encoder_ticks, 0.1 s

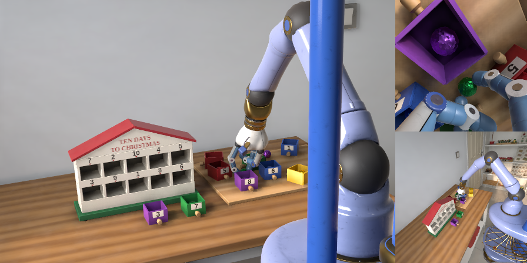R joints 1 36 1 101 9 30 -27, 589 16 30, 22 8 -97, 92 33 24, 35, tips 0 28 102, 21 12 147, -21 12 147. Torso joints 475. Base. Camera -856 625 683, 90 -29 -32, -32 -95 -5
2059,2455,2054,3202,2148,2393,1738,35,0,28,102,21,12,147,-21,12,147,475,0,0,2048

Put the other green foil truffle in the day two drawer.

2059,2455,2054,3202,2148,2393,1738,32,0,28,102,19,10,148,-18,11,148,475,0,0,2048
